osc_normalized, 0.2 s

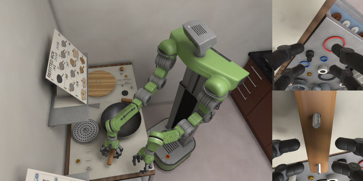R 678 27 77, 28 27 -92, -69 73 0, 45, tips 18 -30 130, 18 31 131, -18 27 130, -18 -27 130. L 579 208 157, 39 4 -92, -11 99 0, 39, tips 18 27 147, 18 -28 147, -18 -27 146, -18 27 147. Base. Camera 832 475 1327, -38 -50 -78, -82 58 2

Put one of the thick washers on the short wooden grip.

[0.000, 0.000, 0.000, 0.000, 0.000, 0.000, 0.28, 0.000, 0.000, 0.000, 0.000, 0.000, 0.000, 0.000, 0.000, 0.000, 0.000, 0.000, 0.000, 0.000, 0.000, 0.000, 0.000, 0.000, 0.000, 0.38, 0.000, 0.000, 0.000, 0.000, 0.000, 0.000, 0.000, 0.000, 0.000, 0.000, 0.000, 0.000, 0.000, 0.000, 0.000]
